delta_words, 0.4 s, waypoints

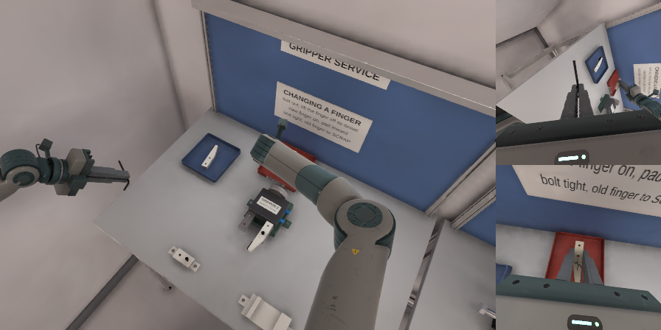R 132 853 643, 34 79 51, 83 0 -55, 21. L -372 771 512, 60 71 38, 60 -71 37, 5. Base. Camera 906, -1 81 58, 100 1 0

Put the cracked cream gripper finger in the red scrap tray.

R down 4 close 21 L right 0 close 5 B500500500
